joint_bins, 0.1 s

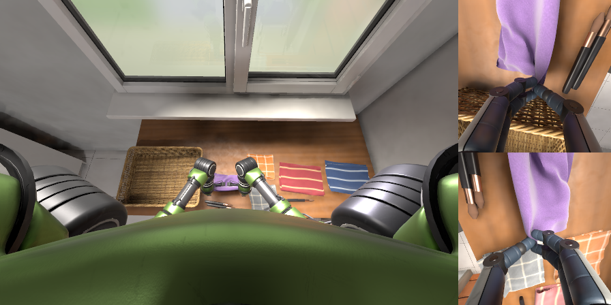R joints -34 -16 95 19 -107 35, 251 -75 73, 11 0 -99, 99 0 11, 0, tips 0 -8 144, 12 3 147, -12 -1 144. L joints -29 -18 96 16 -108 30, 250 104 73, 11 0 -99, -99 0 -11, 0, tips 0 7 146, 12 -4 147, -12 -2 147. Torso joints 786. Base. Head 0 69. Camera 87 0 1016, 36 0 -93, 0 -100 0

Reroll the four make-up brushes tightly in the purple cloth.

128 127 134 126 127 129 0 128 128 128 128 128 128 128 128 128 127 127 133 126 127 130 0 128 128 128 128 128 128 128 128 128 128 128 128 128 128 128
